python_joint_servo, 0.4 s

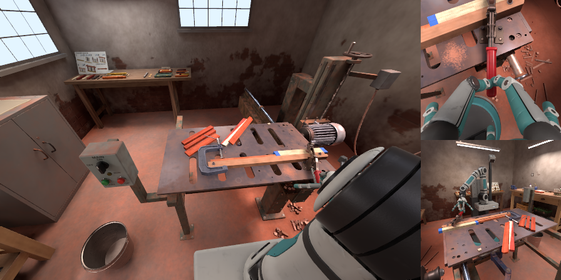R joints 66 -7 136 47 32 66, 326 -368 67, 53 -24 -82, -84 -26 -47, 143, tips 0 -6 144, 10 -3 147, 68 93 130, -69 94 130, -112 -37 129. Torso joints 474. Base. Head -7 40. Camera 24 176 630, 76 -9 -64, -12 -99 0
arm.servo_j([1.160, -0.118, 2.369, 0.814, 0.560, 1.148])
arm.gripper.move(0.143)
arm.move_thumb(0.000, -0.006, 0.144)
arm.move_index(0.010, -0.003, 0.147)
arm.move_middle(0.068, 0.093, 0.130)
arm.move_ring(-0.069, 0.094, 0.130)
arm.move_little(-0.112, -0.037, 0.129)
torso.move(0.474)
base.move(0.000, 0.000, 0.000)
head.move(-0.122, 0.697)

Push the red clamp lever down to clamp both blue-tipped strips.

arm.servo_j([1.157, -0.103, 2.374, 0.822, 0.550, 1.138])
arm.gripper.move(0.144)
arm.move_thumb(0.000, -0.008, 0.147)
arm.move_index(0.001, 0.001, 0.142)
arm.move_middle(0.069, 0.095, 0.129)
arm.move_ring(-0.068, 0.094, 0.130)
